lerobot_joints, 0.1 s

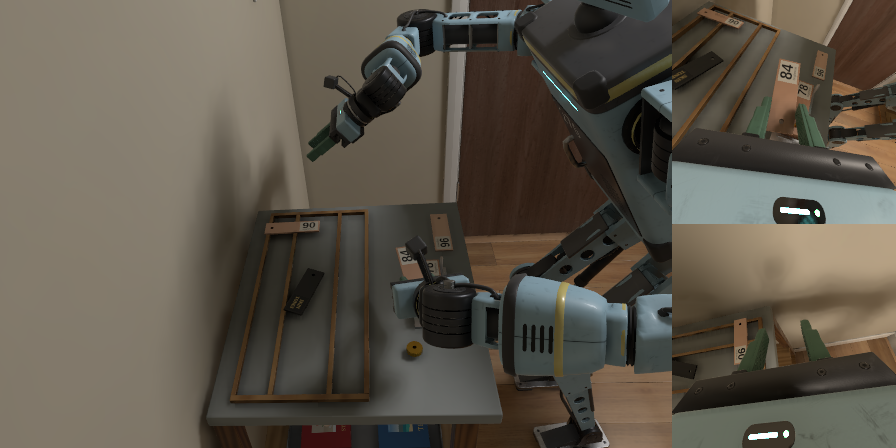R joints 115 32 -89 105 -144 80 83, 648 -133 130, 77 -6 -63, -9 -100 -1, 46. L joints 108 73 -89 99 -36 60 -83, 488 282 96, 5 -85 -53, -100 -5 0, 35. Torso joints 360. Base. Camera 607 932 754, 1 -78 -62, -99 6 -9
{"right_j1.pos": 115.5, "right_j2.pos": 32.4, "right_j3.pos": -88.9, "right_j4.pos": 105.2, "right_j5.pos": -144.4, "right_j6.pos": 80.0, "right_j7.pos": 83.1, "right_grip.pos": 42, "left_j1.pos": 108.1, "left_j2.pos": 73.3, "left_j3.pos": -89.2, "left_j4.pos": 98.7, "left_j5.pos": -36.5, "left_j6.pos": 60.0, "left_j7.pos": -83.4, "left_grip.pos": 32, "t1.pos": 360.5, "forward.pos": 0.0, "left.pos": 0.0, "turn_left.pos": 0.0}

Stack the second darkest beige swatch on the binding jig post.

{"right_j1.pos": 115.5, "right_j2.pos": 32.4, "right_j3.pos": -88.9, "right_j4.pos": 105.2, "right_j5.pos": -144.4, "right_j6.pos": 80.0, "right_j7.pos": 83.1, "right_grip.pos": 42, "left_j1.pos": 107.6, "left_j2.pos": 72.6, "left_j3.pos": -88.5, "left_j4.pos": 99.4, "left_j5.pos": -35.9, "left_j6.pos": 65.2, "left_j7.pos": -86.6, "left_grip.pos": 0, "t1.pos": 360.4, "forward.pos": 0.0, "left.pos": 0.0, "turn_left.pos": 0.0}
